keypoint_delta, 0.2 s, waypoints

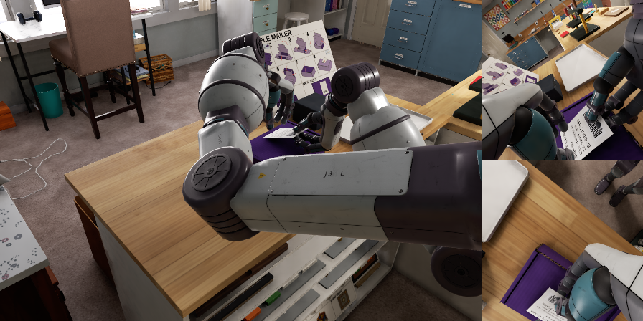R 164 535 916, -64 43 63, 31 90 -30, 0, tips 21 49 152, 29 64 153, 6 65 153. L 101 520 959, 0 100 0, -68 0 -73, 30, tips 21 -32 153, 30 -83 155, 6 -83 154. Base. Camera 652, 0 57 82, 100 0 0

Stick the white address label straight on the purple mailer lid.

R497499502504516496510522490t502519493i500488495m500494497 L507515507503500503497500497t500500500i500501500m500500500 B500500500
